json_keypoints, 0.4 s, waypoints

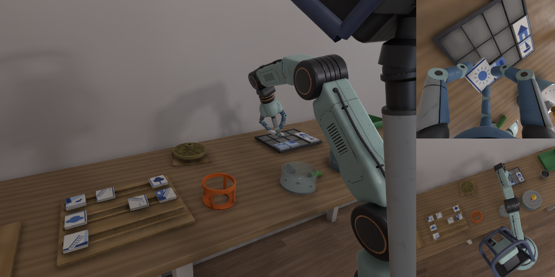R 451 -402 860, -17 -36 -92, -98 -6 20, 44, tips 0 -35 147, 17 10 142, -31 19 147. Base. Camera 0 586 1260, 60 -70 -39, -76 -64 -2
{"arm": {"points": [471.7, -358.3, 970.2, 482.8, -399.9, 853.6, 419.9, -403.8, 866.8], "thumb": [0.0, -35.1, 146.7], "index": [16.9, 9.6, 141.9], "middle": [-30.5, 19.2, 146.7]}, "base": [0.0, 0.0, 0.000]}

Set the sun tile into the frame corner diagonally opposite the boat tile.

{"arm": {"points": [471.7, -358.3, 970.5, 475.1, -400.2, 855.4, 427.1, -403.1, 865.6], "thumb": [0.0, -23.0, 143.4], "index": [16.6, 9.5, 141.8], "middle": [-19.2, 3.8, 141.7]}, "base": [62.0, -28.5, -0.001]}
